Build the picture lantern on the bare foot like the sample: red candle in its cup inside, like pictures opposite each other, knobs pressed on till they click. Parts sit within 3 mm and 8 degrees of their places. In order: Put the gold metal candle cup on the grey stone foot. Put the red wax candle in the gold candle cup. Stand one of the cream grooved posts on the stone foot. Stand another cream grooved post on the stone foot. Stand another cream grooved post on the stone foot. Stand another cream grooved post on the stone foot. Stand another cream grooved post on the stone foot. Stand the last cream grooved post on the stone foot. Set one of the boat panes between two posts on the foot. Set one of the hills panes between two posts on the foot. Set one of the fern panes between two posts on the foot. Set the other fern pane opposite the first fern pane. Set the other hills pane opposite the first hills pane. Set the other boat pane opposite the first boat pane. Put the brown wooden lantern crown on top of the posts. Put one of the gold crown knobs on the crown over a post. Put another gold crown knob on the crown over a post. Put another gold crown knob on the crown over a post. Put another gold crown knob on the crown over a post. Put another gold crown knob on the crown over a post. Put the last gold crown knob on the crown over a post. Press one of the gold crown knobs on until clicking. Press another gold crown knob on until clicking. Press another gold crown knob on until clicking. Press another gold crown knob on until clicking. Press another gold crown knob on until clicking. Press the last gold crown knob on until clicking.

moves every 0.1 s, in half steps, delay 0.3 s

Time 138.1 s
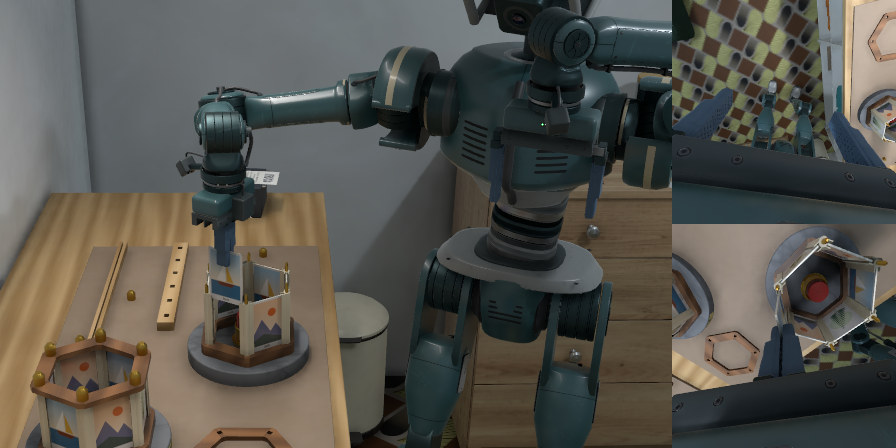C525 R459683602500600500544500590001e452645675 L566627540500600500407500537110e635585570

R500574500
R499572502
R500554500
R500536500
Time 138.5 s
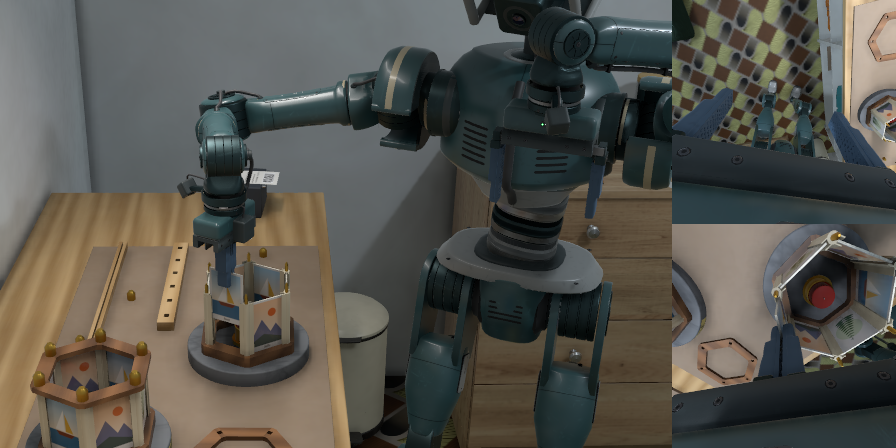C525 R459694602500600501544499590001e452647676 L566627540500600500407500537110e635585570

R500518500
hold
hold
R500500500500500500540
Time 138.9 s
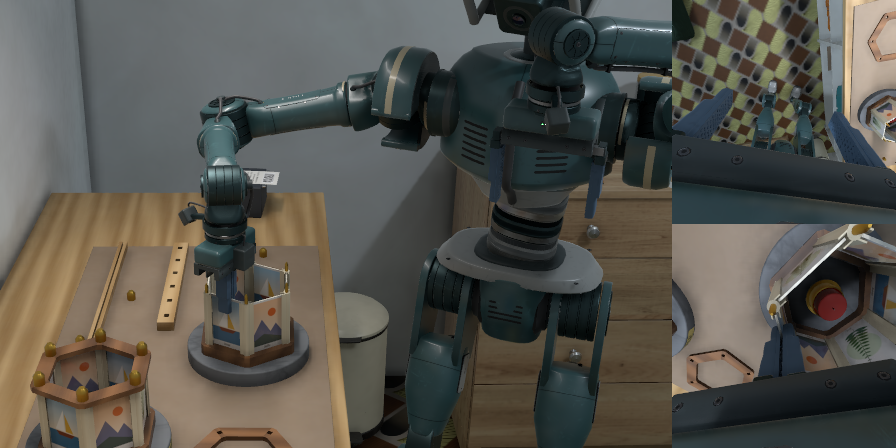C525 R459705603500600501544499590001e453649677 L566627540500600500407500537110e635585570

R498498499500500500540
R498498499500500500538
hold
hold
hold
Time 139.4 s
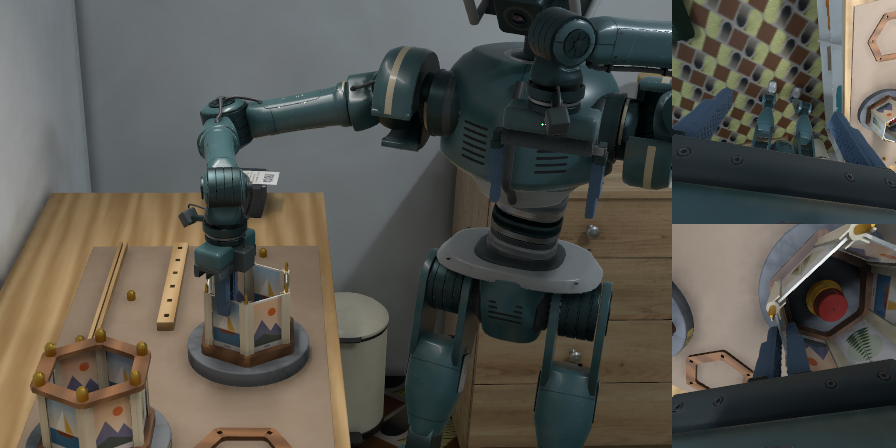C525 R459705603500600501544499590012e453649677 L566627540500600500407500537110e635585570

hold
hold
R500498500
R500488500
